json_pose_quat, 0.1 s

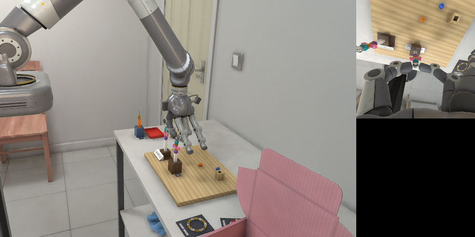R 574 -127 161, 0 0 -100, 16 -99 0, 13, tips 0 -20 158, 30 124 157, 0 17 160, -30 124 158. Base. Camera 148 -997 602, 41 84 -35, 90 -42 5
{"arm": {"position": [0.574, -0.127, 0.161], "rotation": [0.000, 0.997, 0.079, 0.002], "gripper": 0.013, "thumb": [0.000, -0.020, 0.158], "index": [0.030, 0.124, 0.157], "middle": [0.000, 0.017, 0.160], "ring": [-0.030, 0.124, 0.158]}, "base": [0.000, 0.000, 0.000]}

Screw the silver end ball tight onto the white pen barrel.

{"arm": {"position": [0.575, -0.127, 0.161], "rotation": [0.000, 0.956, 0.293, 0.002], "thumb": [0.000, -0.019, 0.158], "ring": [-0.030, 0.125, 0.157]}}
